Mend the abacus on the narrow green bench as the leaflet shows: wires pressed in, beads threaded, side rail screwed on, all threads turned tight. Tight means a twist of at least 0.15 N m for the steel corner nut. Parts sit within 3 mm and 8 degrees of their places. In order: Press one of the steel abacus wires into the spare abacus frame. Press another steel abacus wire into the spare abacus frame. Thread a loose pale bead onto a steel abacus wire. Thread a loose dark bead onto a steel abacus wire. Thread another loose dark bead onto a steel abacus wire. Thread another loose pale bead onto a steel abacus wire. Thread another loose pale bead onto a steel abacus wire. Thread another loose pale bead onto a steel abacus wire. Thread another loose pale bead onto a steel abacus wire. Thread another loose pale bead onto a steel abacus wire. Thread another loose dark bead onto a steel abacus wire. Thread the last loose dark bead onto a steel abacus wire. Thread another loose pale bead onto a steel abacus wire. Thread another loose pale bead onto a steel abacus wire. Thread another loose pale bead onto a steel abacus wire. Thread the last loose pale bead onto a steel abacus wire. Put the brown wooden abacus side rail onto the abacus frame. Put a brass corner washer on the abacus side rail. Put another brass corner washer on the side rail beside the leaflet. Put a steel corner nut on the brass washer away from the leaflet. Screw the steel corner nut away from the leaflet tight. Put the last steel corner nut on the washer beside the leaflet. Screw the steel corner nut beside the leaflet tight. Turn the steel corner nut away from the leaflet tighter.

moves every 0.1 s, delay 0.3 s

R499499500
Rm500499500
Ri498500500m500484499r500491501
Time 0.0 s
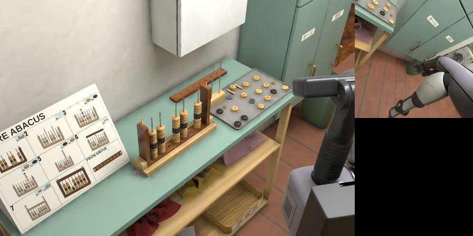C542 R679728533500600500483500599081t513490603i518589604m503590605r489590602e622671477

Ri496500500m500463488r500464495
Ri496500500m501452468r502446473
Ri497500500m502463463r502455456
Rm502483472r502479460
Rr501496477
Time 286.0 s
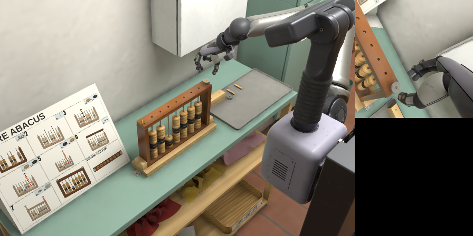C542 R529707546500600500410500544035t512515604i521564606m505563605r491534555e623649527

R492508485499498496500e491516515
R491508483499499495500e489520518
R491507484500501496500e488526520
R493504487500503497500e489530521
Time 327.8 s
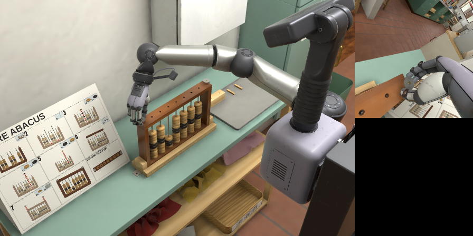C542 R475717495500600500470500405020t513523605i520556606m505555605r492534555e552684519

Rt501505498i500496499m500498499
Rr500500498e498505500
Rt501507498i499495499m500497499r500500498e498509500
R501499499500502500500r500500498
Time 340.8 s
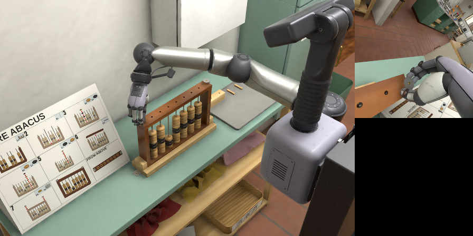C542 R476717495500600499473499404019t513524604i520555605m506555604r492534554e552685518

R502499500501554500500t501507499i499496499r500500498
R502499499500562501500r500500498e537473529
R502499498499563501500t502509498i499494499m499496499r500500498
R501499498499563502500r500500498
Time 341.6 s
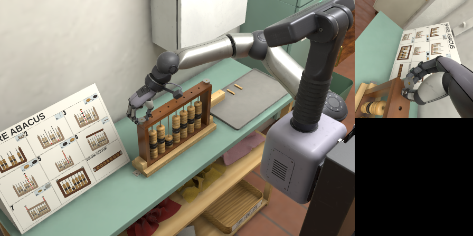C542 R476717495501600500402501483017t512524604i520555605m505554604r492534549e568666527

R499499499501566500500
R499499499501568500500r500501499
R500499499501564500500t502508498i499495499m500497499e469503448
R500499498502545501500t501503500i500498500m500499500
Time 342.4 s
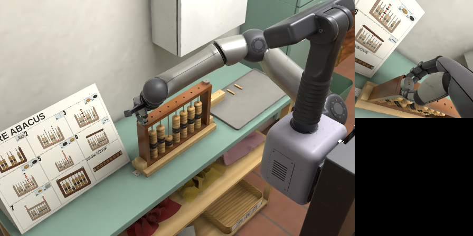C542 R476717495500600500463500593019t511523604i520555605m505554605r492535547e555653497

hold
Rm500502500r500500502
Rt501499500i500501500m500502500r500499504
Rr500499505
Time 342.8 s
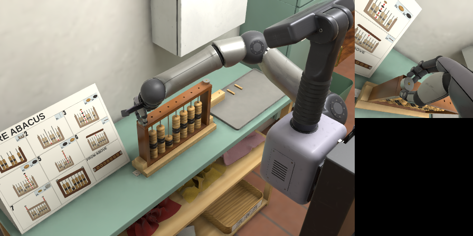C542 R476717495500600500465500594025t512520604i520559605m505557605r492535548e555654496

R500499499500496500500t500499500i500501500m500502501r500499505
R500500500500477500500t500499500
R500500500500455500500r500500502e523493536
R501499500500439500500
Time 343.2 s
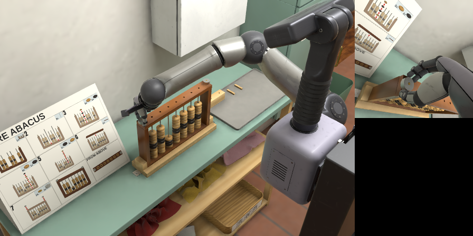C542 R476717495500600500464500593027t513520604i520560605m505559605r492533553e555654496

R502499500500434500500e529509556
R501499500500434500500r500500501
R500500500499436501500
R499500500499438501500e510547546
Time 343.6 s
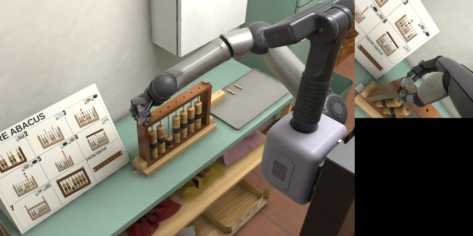C542 R476717495501600500415501553028t512519604i520560605m505560606r492533555e563653511

R499500500499439501500e501558538
R499500501500439500500
R500500501500437500500
R500500499500435500500t500505500i500494500m500494500e470543488
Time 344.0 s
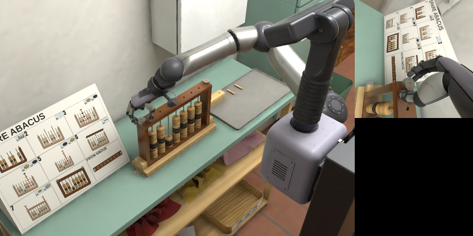C542 R476717495501600500402501479028t512519604i520560605m505560606r492533556e568667527

R499499498499435500500
R499500498499445500500i500494500m500494500
R500499498499466501500t500504500i500500499m500500499
R502499498500485501500t500503499i499497499m500498499
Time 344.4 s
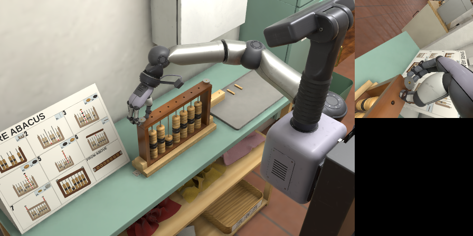C542 R476717495501600501445501416022t513522604i520557606m505557606r492533556e558683525

R502499499t501507498i499496499m500497498r500500498
Rt501505498m500497499
Rt501506499m500497499r500500497
R500499500501509500500
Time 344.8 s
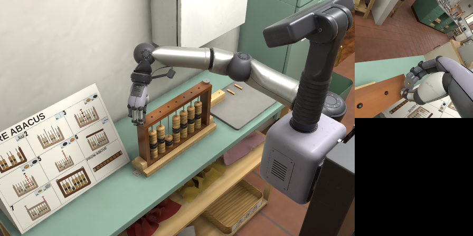C542 R476717495500600499473499404019t512523604i520555605m505555605r492533555e552685518

R501499500501527500500r500500498
R501499500500544500500r500500498e531491533
R502499499500553500500r500500498
R501499499499555501500i499496499r500500498
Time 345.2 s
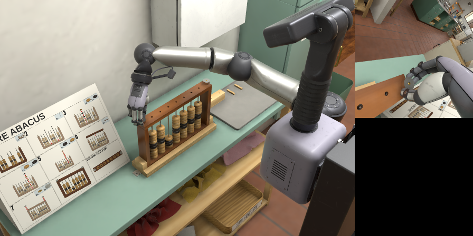C542 R476717495500600501455501410018t512523604i520555605m505554605r492533552e555684521

R501500499500555501500t503507498m500497499r500500498e525463508
R501500498500555501500t503508498i499495499m500496499
R501500498500556501500t503506498i499496499m500497499r500501498e509452482
R501499499499547501500t504507498m500496499
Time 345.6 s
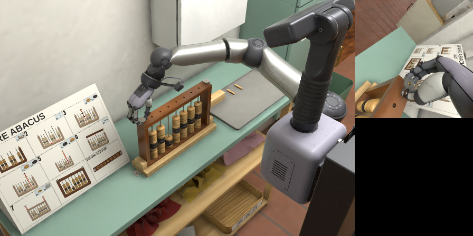C542 R476717495501600501413501450018t511524604i520555605m505554605r492534550e566675529

R500499500500530501500
hold
Rm499494498r500501499
hold
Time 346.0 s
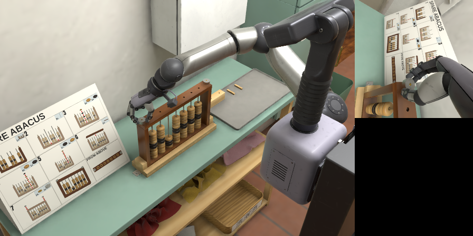C542 R476717494500600500400500505018t512524604i520554605m505556605r492534548e568661523

Rt501506499m500497499
Rt500503500i500498500m500499500
Rt500501500i500499500m501500500
Rt500499500i500501500m500502500r500499501
Rt500497500i500503500m500503500
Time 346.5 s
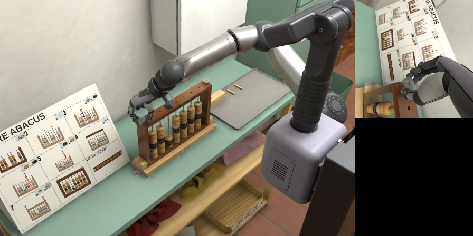C542 R476717495500600500400500508018t513523604i520555605m505553605r492535547e567660522

Rt500496500i500504500m500504500
Rt500494500i500507500m500508500r500500501
Rr500499504
Rr500499505
Rr500499505
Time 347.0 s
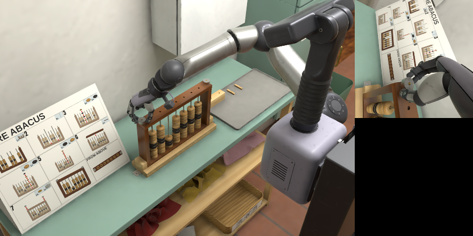C542 R476717495500600500400500508025t513520604i520558606m505557605r492534548e567660522

Rt500499500r500500504
R501498499
R501493499
R501486499
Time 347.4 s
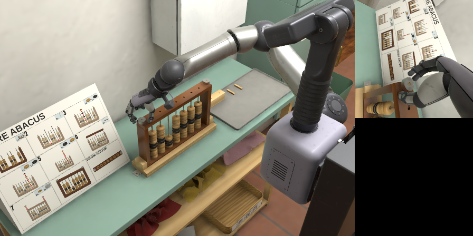C542 R476717495500600500400500508034t513516604i520563606m505563605r492533554e567660522

R500477499
R500474499
R500477499
R500485499
